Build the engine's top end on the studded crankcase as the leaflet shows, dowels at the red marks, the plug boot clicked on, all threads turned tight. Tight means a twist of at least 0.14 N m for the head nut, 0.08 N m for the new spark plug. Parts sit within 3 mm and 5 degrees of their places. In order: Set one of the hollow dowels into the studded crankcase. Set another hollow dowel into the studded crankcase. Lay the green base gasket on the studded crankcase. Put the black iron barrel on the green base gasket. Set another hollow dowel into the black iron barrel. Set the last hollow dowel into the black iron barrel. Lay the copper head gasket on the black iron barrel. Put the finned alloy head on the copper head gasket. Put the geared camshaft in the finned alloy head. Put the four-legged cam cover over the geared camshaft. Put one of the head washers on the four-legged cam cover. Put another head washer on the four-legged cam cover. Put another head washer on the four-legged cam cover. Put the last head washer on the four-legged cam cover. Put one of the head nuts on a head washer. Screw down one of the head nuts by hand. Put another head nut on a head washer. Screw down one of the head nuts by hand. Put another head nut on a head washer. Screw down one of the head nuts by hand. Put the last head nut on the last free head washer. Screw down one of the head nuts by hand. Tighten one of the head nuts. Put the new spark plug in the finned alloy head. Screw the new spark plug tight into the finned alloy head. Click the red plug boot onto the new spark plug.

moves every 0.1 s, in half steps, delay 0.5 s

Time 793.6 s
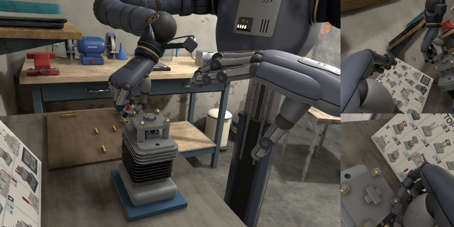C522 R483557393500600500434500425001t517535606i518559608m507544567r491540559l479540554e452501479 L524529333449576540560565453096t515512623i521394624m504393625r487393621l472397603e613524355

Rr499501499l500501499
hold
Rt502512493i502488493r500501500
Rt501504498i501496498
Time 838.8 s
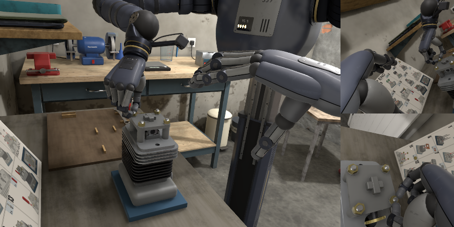C522 R483557392500600500472500404002t518534607i518558608m506545563r490542556l478542551e449497486 L524529333449576540560565453096t515512623i521394624m504393625r487393621l472397603e613524355

Rt500495501i499505500
Rt500495501i499508500m500499503r500499502l500499501
Rt499497500m500499507r500497503l501497503
Ri500503500m500498507r500498506l500499504
Rm500500506l500499503
Rm500500505r500500503l501499506
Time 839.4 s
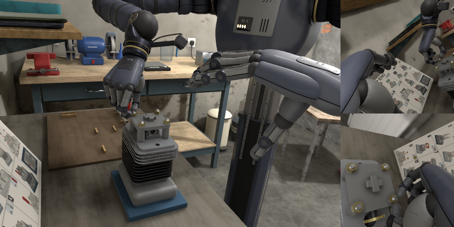C522 R482557393500600500472500404005t518532607i518559608m506545563r490542556l478542551e449497487 L523529334449576540560565453096t515512623i521394624m504393625r487393621l472397603e613524355

R503500499r500500502
R507500498r500500502
R509500499r500500502
Rm500500501r500500502
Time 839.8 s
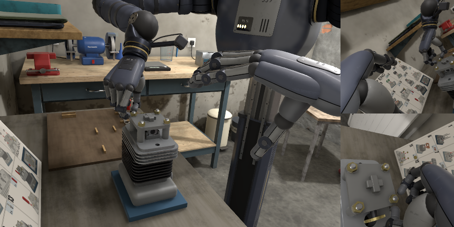C522 R482557393500600500472500404011t517528607i518566608m506543570r490540560l478540554e449497487 L524529334449576540560565453096t515512623i521394624m504393625r487393621l472397603e613524355

Rr500500502
hold
hold
R500500500500476500500
